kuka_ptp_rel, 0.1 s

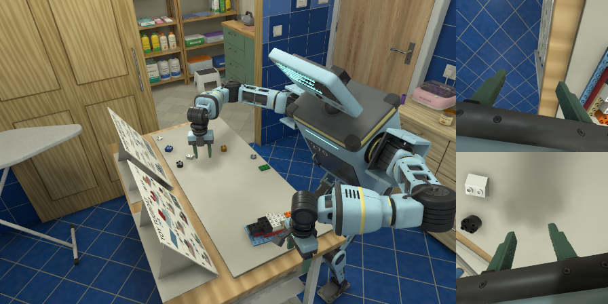R joints 128 63 -92 99 -85 94 -22, 510 -378 926, -1 1 -100, -85 53 1, 51. L joints 144 48 -112 96 -75 83 31, 542 283 945, 1 0 -100, -24 -97 0, 79. Torso joints 361. Base. Camera 1001 691 1764, -41 -70 -58, -84 53 -5

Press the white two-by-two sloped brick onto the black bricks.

R: PTP_REL {A1 -0.58, A2 1.04, A3 0.22, A4 -3.07, A5 -0.66, A6 -0.11, A7 1.08}
